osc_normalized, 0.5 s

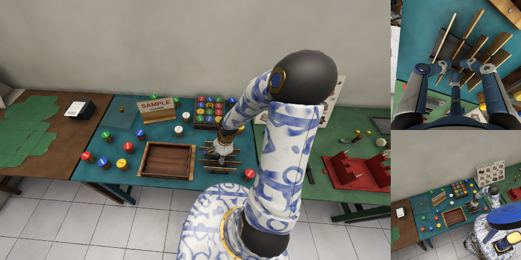R 377 64 75, 1 0 -100, 100 1 1, 19, tips 0 -18 147, 15 9 147, -16 9 147. Base. Camera 13 157 795, 58 5 -81, 8 -100 0

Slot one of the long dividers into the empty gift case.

[-0.038, -0.023, -0.174, 0.013, 0.015, 0.000, 0.73, 0.000, 0.000, 0.000, 0.000, 0.000, 0.000, 0.000, 0.000, 0.000, 0.000, 0.000, 0.000]
